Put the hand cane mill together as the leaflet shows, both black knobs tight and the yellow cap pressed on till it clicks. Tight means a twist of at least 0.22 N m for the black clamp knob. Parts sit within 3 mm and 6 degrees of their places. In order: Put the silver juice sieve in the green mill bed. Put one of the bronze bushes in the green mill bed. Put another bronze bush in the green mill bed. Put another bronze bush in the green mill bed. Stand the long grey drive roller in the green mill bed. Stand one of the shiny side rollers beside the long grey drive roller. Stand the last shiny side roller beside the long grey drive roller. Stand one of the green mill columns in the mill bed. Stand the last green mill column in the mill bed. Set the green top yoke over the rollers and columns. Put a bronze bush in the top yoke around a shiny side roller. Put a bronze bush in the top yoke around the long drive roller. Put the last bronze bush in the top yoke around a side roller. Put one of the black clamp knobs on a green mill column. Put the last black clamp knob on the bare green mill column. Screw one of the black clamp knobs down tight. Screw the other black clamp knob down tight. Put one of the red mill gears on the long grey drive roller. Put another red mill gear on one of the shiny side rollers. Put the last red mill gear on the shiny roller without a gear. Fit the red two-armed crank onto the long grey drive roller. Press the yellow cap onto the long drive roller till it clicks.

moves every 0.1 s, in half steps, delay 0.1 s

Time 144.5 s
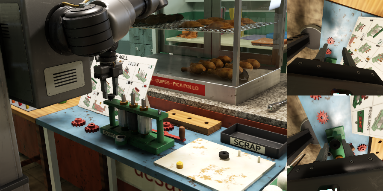C517 R459598575500600500570500572043e501504538 L411579615500600500569500572048e355492630

R541448472500480500500 L542492465500504500500
R559444456500458500500 L562494448500508500500
R576444447500440500500 L575500438500512500500
R585452439500430500500e572442433 L585508431500514500500e616486489
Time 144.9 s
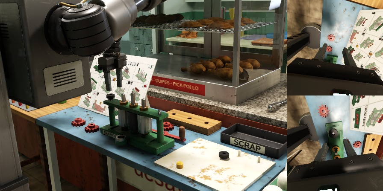C517 R466588570500600500558500581051e509496532 L418578609500600500572500570051e365489630

R588466436499426502500e572452427 L587516427500516500500e624492483
R589480434497426500500 L587522427500516500500e626502477
R592492431498426499500 L586528426498514499500e623512472
R595506431500426500500 L587532427500514497500
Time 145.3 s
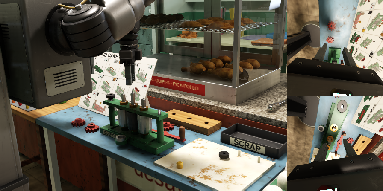C517 R483581557500600500512500599051e523486518 L435581595499600500579501562051e389488627

R592516431500428500500 L582534431501514498500
R590526433500426500500 L576534434500514500500
R588532436500426500500 L563528446500510500500
R588538436498426499500 L550522458498506499500
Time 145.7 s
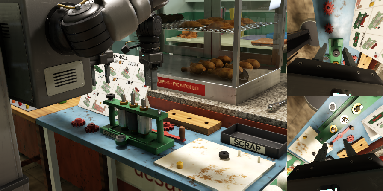C517 R502584543500600501461499592051e537486501 L451588581499600500584501554051e412492619

R585542439498426499500e545522428 L534514474
R582548439498426499500e541526429
R581552441500426500500e539532428 L503502497
R581554441501426498500e539544425
